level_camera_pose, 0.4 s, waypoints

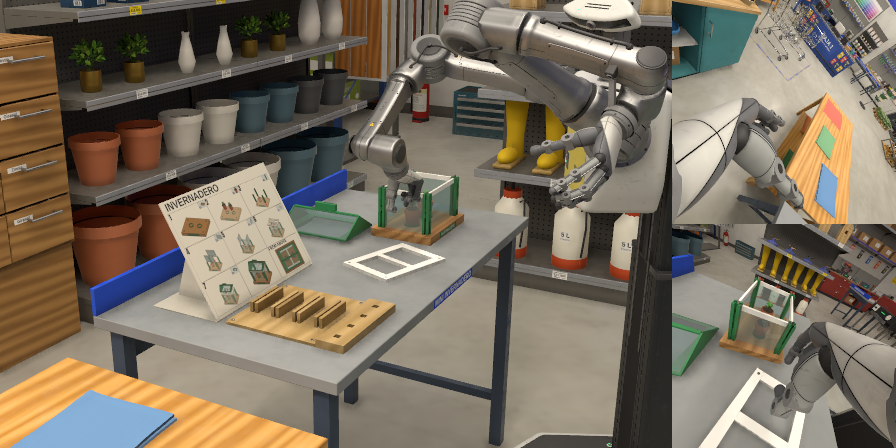R 167 725 2264, -10 98 18, 67 -7 74, 22, tips 15 24 122, 17 77 123, 7 47 80, -11 43 71. L 358 398 1458, -93 36 3, -13 -43 89, 104, tips 9 10 133, 25 -112 135, 6 -113 135, -11 -113 131. Base. Camera 865, 0 32 95, 100 1 0
R542681816490598518567493574022t500500500i500500500m500500500r500500500 L590600614407536503487457589104t500500500i500500500m500500500r500500500 B500500500

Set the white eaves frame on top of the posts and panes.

R538694805500600508574495567024t500497500i500498500r500500501 L589600614407536503487457589104
